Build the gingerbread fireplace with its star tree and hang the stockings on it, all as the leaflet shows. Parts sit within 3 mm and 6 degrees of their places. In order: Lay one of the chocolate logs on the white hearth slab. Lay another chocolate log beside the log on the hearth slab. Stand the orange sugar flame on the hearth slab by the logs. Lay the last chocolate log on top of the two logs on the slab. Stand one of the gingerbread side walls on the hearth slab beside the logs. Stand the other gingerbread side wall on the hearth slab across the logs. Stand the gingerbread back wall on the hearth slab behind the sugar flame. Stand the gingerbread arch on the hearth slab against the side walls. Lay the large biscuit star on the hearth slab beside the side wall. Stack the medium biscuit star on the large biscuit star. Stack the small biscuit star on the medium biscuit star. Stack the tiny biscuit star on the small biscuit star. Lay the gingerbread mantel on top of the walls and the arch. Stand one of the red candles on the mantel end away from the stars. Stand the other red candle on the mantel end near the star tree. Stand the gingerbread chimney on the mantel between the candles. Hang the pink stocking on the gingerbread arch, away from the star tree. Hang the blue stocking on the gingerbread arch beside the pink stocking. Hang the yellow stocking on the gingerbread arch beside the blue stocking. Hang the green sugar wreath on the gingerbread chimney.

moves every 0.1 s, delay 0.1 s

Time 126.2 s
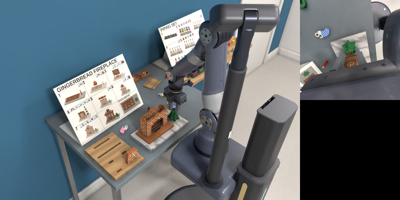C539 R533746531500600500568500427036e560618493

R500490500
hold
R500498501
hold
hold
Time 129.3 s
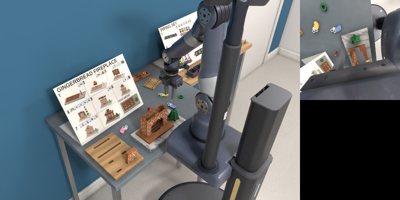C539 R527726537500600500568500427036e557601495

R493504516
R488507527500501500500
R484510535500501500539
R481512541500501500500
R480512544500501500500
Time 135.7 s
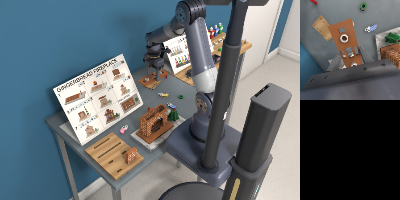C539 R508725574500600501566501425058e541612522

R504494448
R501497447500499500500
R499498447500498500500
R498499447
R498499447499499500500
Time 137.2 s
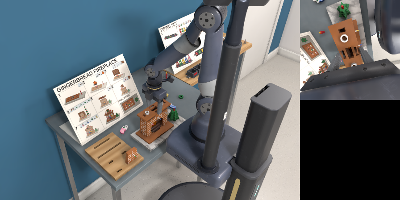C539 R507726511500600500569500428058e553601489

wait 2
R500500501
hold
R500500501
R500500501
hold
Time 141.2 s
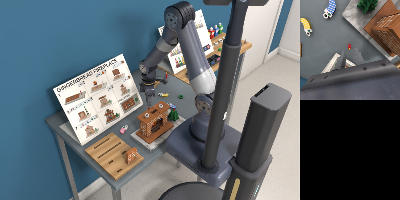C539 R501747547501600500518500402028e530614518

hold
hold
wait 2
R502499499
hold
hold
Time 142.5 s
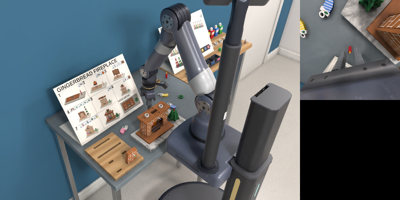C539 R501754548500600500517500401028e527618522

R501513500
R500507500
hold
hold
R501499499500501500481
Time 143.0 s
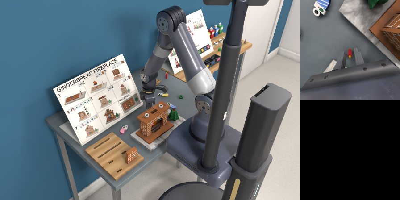C539 R501759548500600500517500401028e523622525

hold
hold
hold
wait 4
R500491499
R500481497
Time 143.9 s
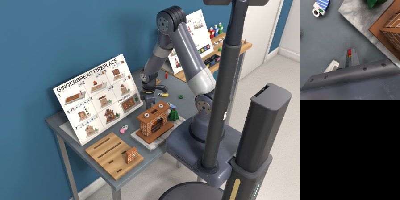C539 R501759547500600500516500401011e524621524

R497472490500499500500
R495465482500498500500
R493459477500498500500
R492456474500498500500
R492457471
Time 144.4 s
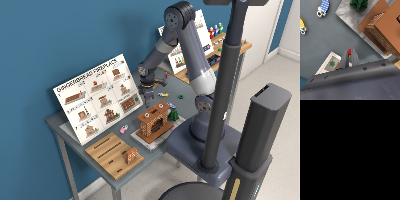C539 R498741539500600500519500402011e534609508

R494459469499498500500
R498465463499498500500
R502472458500498500500
R505480455
R507486456499499500500
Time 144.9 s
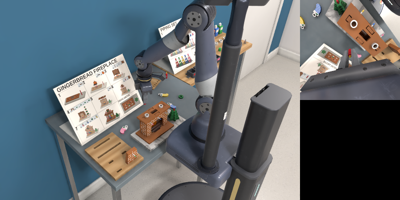C539 R496723522500600501522501402011e546602494

R507491463499499500500
R505496472
R504503483
R502508492
R501507497
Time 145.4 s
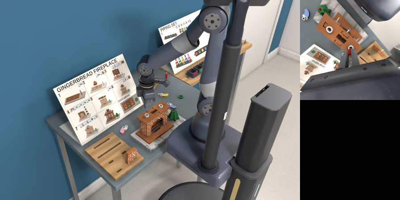C539 R498719504500600501523501403011e554600487

hold
R500500501500499500500
hold
hold
hold
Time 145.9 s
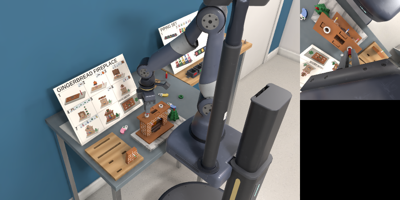C539 R498721503500600500524500403011e553600487

hold
hold
hold
R500500501
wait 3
R500503501
R500506502499501499500
R500507501
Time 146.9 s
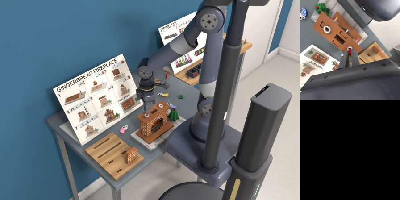C539 R498722504501600500523500403011e551601488

R500507501
R501506500
R501506500
hold
hold
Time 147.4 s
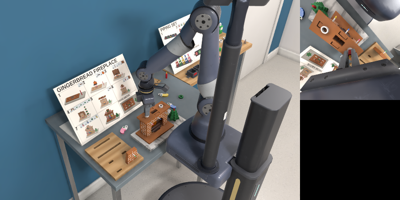C539 R498725504501600500523499403011e548601488

hold
R501500501500500500511
hold
hold
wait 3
R500491500
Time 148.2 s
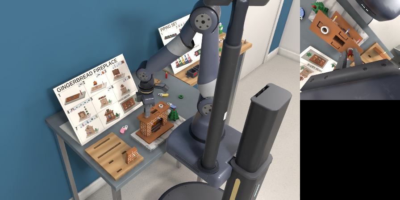C539 R498725504501600500523499403022e548601489

R500483500
R502479503
R504480507
R508485516
R511491526500501500500
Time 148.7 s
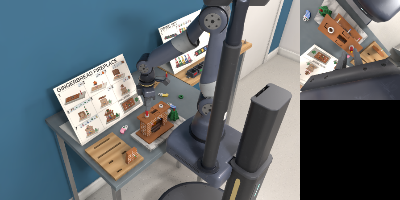C539 R499716506501600500523499403022e556600487

R513499537500505500500
R513506544500509500506
R513511548500512500500
R512513549501513500500
R511514549501513500500
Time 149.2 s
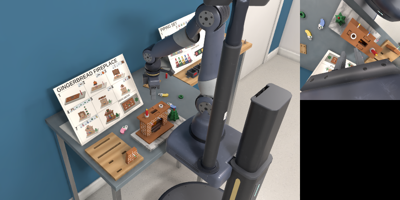C539 R506719530500600499506499400028e553601493

R511514549501514500500
R511514550501514500500
R511514549501514500500
R511514549501513499500
R511514549501513499500
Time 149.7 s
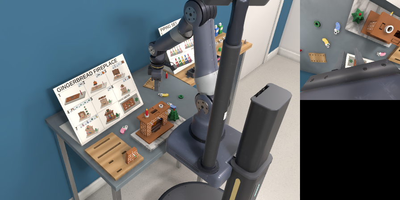C539 R512726554500600499483499401028e547605507

R511513548501514500500
R511513548501514500500
R511514549501514500500
R511514549501513500500
R511513548501513500500
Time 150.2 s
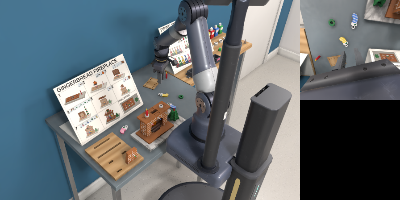C539 R519734583500600499457500410028e544615530

R511513548501514500500
R511513548501514500500
R511514549501513500500
R511514548500513500500
R510513546500513500500
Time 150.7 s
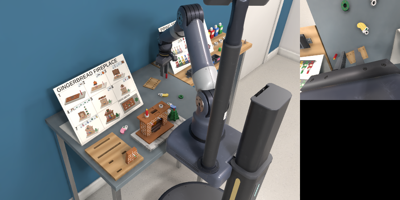C539 R525741607500600500438500422028e544626544

R510511543501512500500
R509509535501510500500
R506507525501508500500
R504504517501505500500
R502501508
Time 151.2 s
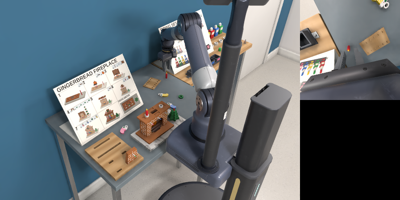C539 R529746627500600500423500436028e546642558

hold
hold
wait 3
R500498498
hold
R500499498
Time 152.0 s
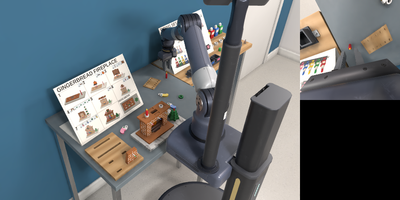C539 R529746628500600500423500436028e546642558

hold
hold
R501507500500501501500
R501516500
R501522500
R501522499
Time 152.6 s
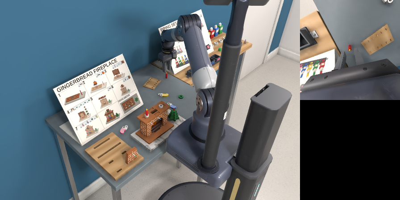C539 R530750628499600500423500436028e546644559

R501519499
R501514499
R500507500500500500500
R500501499
hold
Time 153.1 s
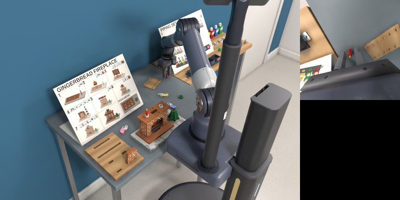C539 R530759628499600500423499436028e546649562

R501499499500500500480
R501499499
hold
hold
hold
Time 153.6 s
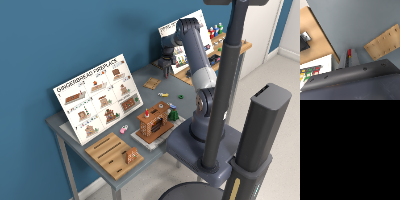C539 R530759628500600500423499436011e546649562

hold
R500492498500499500500
R500485494500498500500
R498483484500496500500
R497486473500493500500
R496485462500489500500
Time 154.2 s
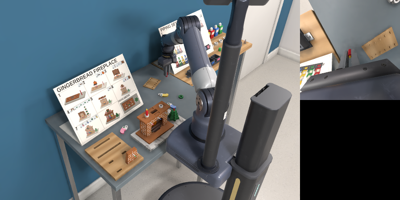C539 R529754623500600500426499433011e545641558

R495483455500487500500
R495482452500486500500
R495482451500485500500
R495482450500485500500
R494482450500485500500
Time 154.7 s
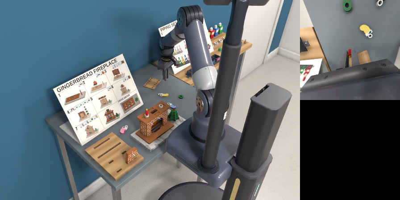C539 R526745599500600500445500416011e545623541

R494482450499485500500
R495482451499486500500
R495483451500486500500
R495483451500486500500
R494482451499486500500
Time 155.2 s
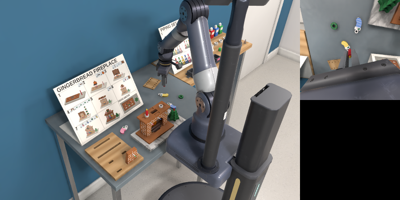C539 R522736572500600501470501405011e546610521

R495482451499486500500
R495483451499485500500
R495483451499485500500
R494482451500485500500
R494483452500486500500
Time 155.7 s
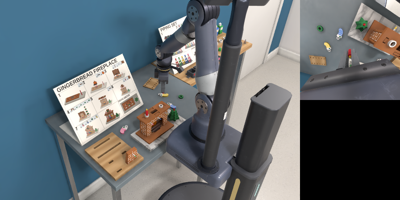C539 R519727548500600500495500400011e550603504

R495483453499486500500
R495484457499487500500
R496488465499490500500
R497493475499493500500
R498501485499495500500
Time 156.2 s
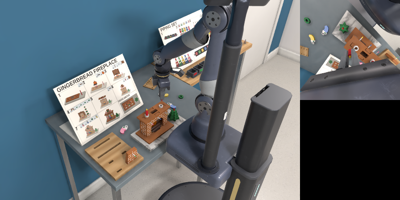C539 R516719524500600501519501402011e561600487

R498507493
R499506498
hold
hold
hold
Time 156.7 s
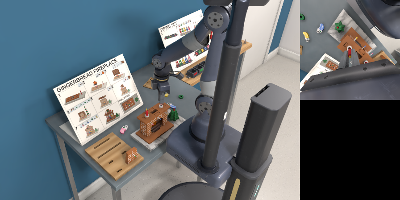C539 R515720519500600500523500403011e561600486

hold
R500500501
R500501502
hold
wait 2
R501503500
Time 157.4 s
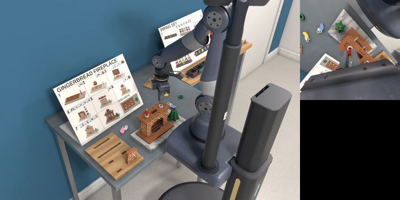C539 R515721520500600500523500403011e561600487

R501506501
R501507501
R501507500
R501507500
R500505500
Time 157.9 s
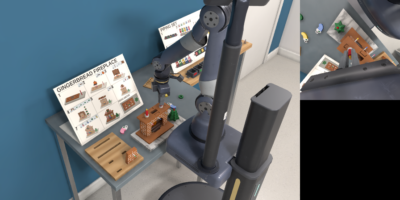C539 R515724520500600500523500403011e558600489

R500503500
hold
hold
hold
R501500501500500500511
hold
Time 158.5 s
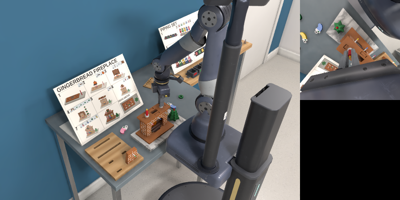C539 R515725520500600500523500403011e557600490

hold
hold
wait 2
R500492500
R500484500
R500479498500499500500
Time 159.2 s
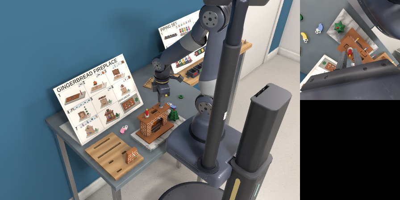C539 R515723520500600500523500403022e558600489

R501480494500498500500
R502484485500496500500
R502489475500494500500
R500495465500492500500
R496500459499490500512
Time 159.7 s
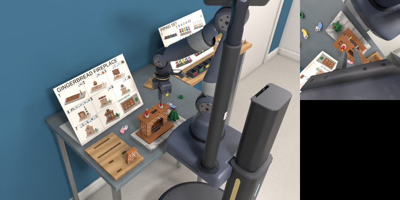C539 R515715509500600501532500405022e571600481

R490509458499490500500
R484516459499491500500
R478520461499490500500
R474521463499489501500
R471522466499489501500
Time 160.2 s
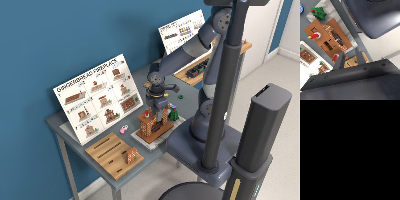C539 R505723488500600500549500413034e560600484

R469522467500490500500
R468522468500490500500
R469522469499490501500
R472521473499491501500
R477517478499492501500
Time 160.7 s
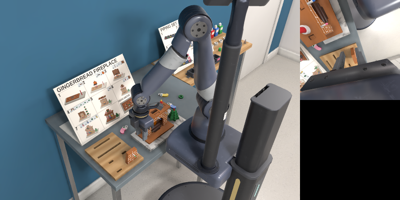C539 R489734471501600501564500423034e535605478

R483513484499494500500
R489508490499497500500
hold
R499501499500499501500
hold
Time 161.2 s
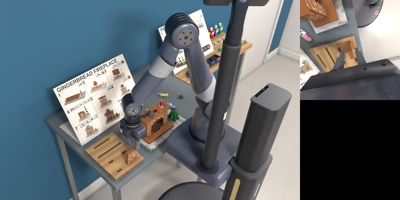C539 R483738466500600500569500428034e528608475

R501500501500500500500
R501500501
R500506501
R500514501
R500519501500500501500
R501521501
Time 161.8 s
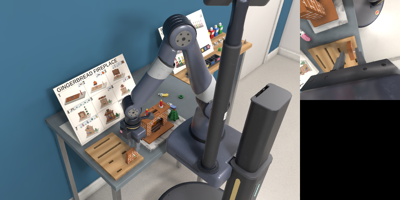C539 R483743466500600500569500428034e523611474

R501518501
R501512501
R501505500
hold
R501500500
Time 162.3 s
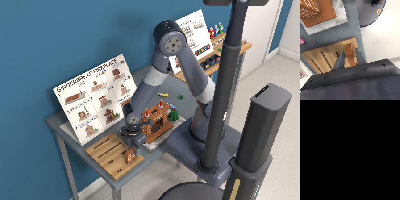C539 R483750466500600500569500428034e518614473

R501500501500500500476
hold
hold
hold
hold
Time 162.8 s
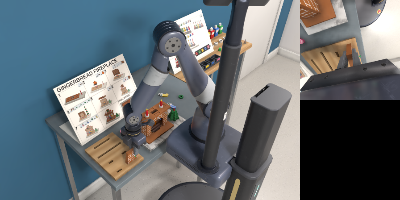C539 R483750466500600500569500428016e517614473

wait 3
R501490500
R501480502
R506474508
R512471514
R517465521
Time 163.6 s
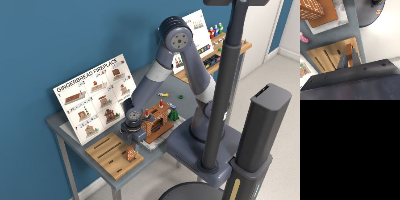C539 R484743468500600500569500428016e524610475

R520460526
R522459529
R523459529
R523459530
R523460531
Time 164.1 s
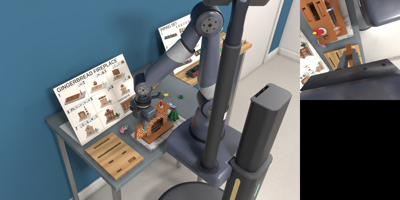C539 R495722481499600500569500428016e552601483

R521464535500500499500
R520469539
R517477541
R514484541
R509498538
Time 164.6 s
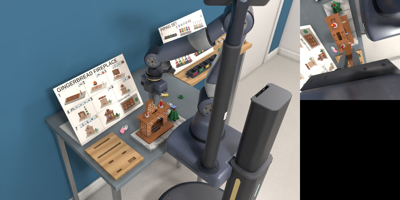C539 R506704500499600499569500428016e575600481

R504512533
R501523523501500499500
R500528513
R500525505
R500518501
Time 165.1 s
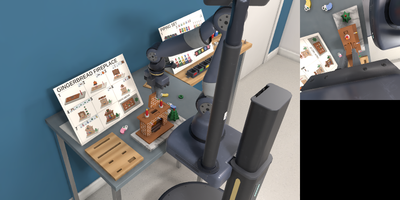C539 R509711514501600500569499428016e566599483

R500509500
hold
hold
R501503500
R501507501500501500500
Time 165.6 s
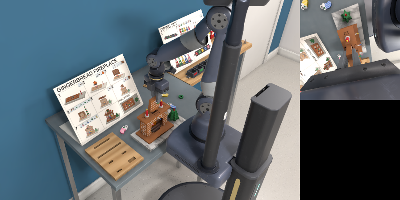C539 R509716514500600500569500428016e562600485

R501508501
R501507501
R501506500
R500505500
R500503500
